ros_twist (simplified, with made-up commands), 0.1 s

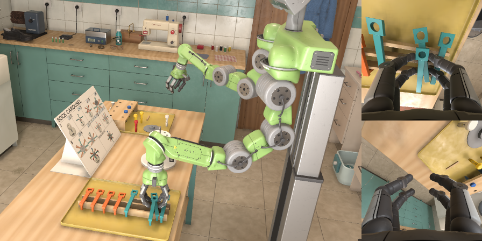R 558 -592 1038, 22 -16 -96, 63 78 1, 34, tips 18 -25 146, 18 24 146, -18 25 146, -18 -24 147. L 471 310 911, 0 1 -100, -99 -15 0, 23, tips 18 19 147, 18 -20 147, -18 -19 147, -18 24 148. Base. Camera 247 1449 1809, 11 -90 -43, -99 -16 7

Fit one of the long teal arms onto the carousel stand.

right_twist: {linear: {x: 0.000, y: 0.000, z: 0.000}, angular: {x: 0.00, y: 0.00, z: 0.00}}
right_gripper: {position: 0.034}
right_thumb: {thumb_x: 0.000, thumb_y: 0.000, thumb_z: 0.000}
right_index: {index_x: 0.000, index_y: 0.000, index_z: 0.000}
right_middle: {middle_x: 0.000, middle_y: 0.000, middle_z: 0.000}
right_ring: {ring_x: 0.000, ring_y: 0.000, ring_z: 0.000}
left_twist: {linear: {x: 0.001, y: -0.003, z: 0.049}, angular: {x: 0.00, y: 0.00, z: 0.00}}
left_gripper: {position: 0.009}
left_thumb: {thumb_x: 0.000, thumb_y: 0.000, thumb_z: 0.000}
left_index: {index_x: 0.000, index_y: 0.000, index_z: 0.000}
left_middle: {middle_x: 0.000, middle_y: 0.000, middle_z: 0.000}
left_ring: {ring_x: 0.000, ring_y: 0.000, ring_z: 0.000}
cmd_vel: {linear: {x: 0.000, y: 0.000}, angular: {z: 0.00}}
